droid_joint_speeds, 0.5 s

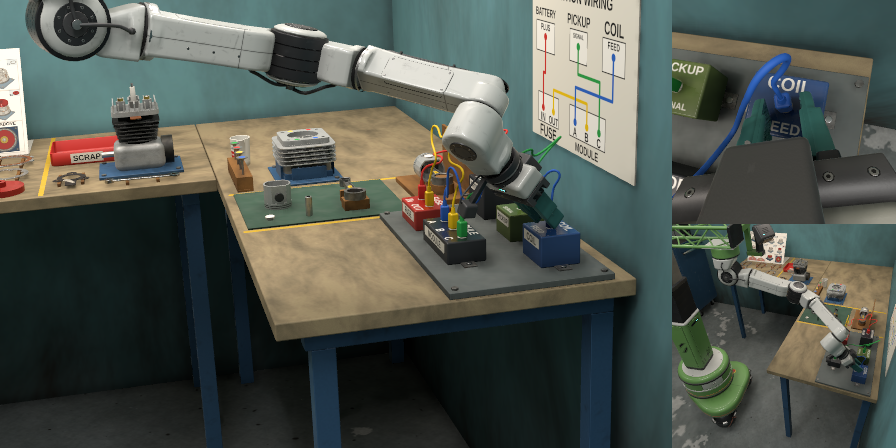R joints -5 77 94 51 -40 -61 -75, 1043 -218 91, 67 13 -73, 19 -98 0, 32. Torso joints 458. Base. Camera 144 -1731 631, 32 90 -30, 94 -34 -5

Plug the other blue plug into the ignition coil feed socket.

[-0.17, 0.19, 0.04, 0.60, -0.06, -0.37, -0.23, 0.66, -0.004, 0.000, 0.000, 0.000]
